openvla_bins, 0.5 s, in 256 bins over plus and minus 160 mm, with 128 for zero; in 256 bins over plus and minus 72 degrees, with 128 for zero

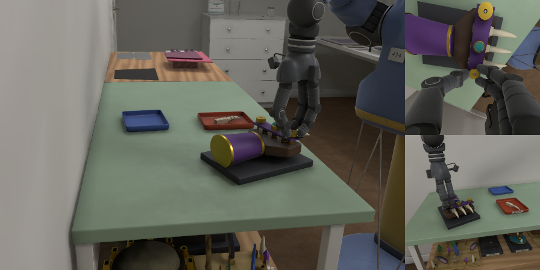R 208 -16 945, -3 94 35, 81 -18 56, 13, tips 0 -18 176, 15 18 178, -15 17 178. Camera 1225, 3 -94 -34

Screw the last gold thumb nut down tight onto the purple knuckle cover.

128 127 130 124 219 162 1 128 128 128 128 128 128 128 128 128
